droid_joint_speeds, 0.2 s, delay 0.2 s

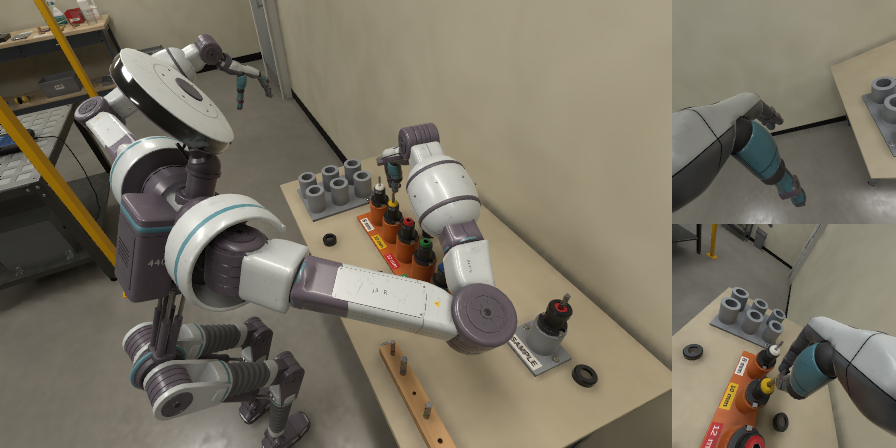R joints 97 57 -54 121 87 -70 -1, 638 -137 229, 2 3 -100, 50 87 4, 0, tips 21 44 152, 25 69 155, 9 55 79. L joints 95 96 -47 110 89 -70 16, 603 587 330, 0 0 -100, -100 0 0, 119, tips 22 14 152, 30 -130 154, 6 -130 154. Torso joints 386. Camera -47 -740 916, 44 59 -68, 74 -66 -10

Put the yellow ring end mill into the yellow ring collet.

[-0.04, 0.02, -0.05, 0.01, -0.04, 0.07, -0.02, 1.00, 0.000, 0.000, 0.000, 0.000, 0.000, 0.000, 0.000, 0.000, 0.000, 0.00, 0.00, 0.01, 0.00, 0.00, -0.01, 0.00, 0.00, 0.000, 0.000, 0.000, 0.000, 0.000, 0.000, 0.000, 0.000, 0.000, -0.003]
